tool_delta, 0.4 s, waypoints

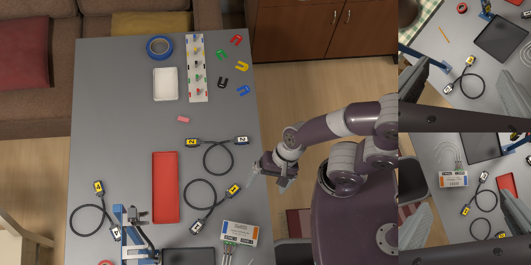R 162 1378 445, -31 90 -30, -95 -30 8, 94. L 50 1373 33, -61 73 31, 75 40 53, 94. Base. Camera 1781, -2 91 41, 100 2 0

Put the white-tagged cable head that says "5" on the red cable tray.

R502503500499500500500 L499499501500500500500 B500500500
